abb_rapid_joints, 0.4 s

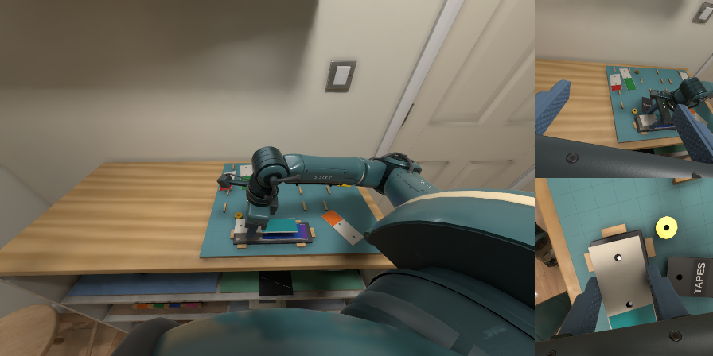R joints 58 52 -63 130 -111 90 12, 372 -152 62, 17 17 -97, 86 -51 6, 48. L joints 76 47 -13 136 -88 91 38, 344 134 422, 63 -66 -41, -72 -70 3, 110. Torso joints 379. Base. Head -31 40. Camera 102 -44 467, 66 -39 -64, -51 -86 0
T_ROB_R: MoveAbsJ [57.9,51.8,-63.2,130.4,-110.8,90.4,11.7], vmax, fine, tool0;
T_ROB_R: g_MoveTo 47.7;
T_ROB_L: MoveAbsJ [76.3,47.2,-12.6,136.3,-88.3,90.9,37.9], vmax, fine, tool0;
T_ROB_L: g_MoveTo 110.0;
Set_torso [379.0];
Set_base [0.0,0.0,0.0];
Set_head [-30.8,40.0];

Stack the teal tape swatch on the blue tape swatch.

T_ROB_R: MoveAbsJ [57.8,52.2,-63.2,130.8,-111.3,90.3,11.7], vmax, fine, tool0;
T_ROB_R: g_MoveTo 36.0;
Set_base [0.0,0.1,0.0];
Set_head [-30.6,40.0];
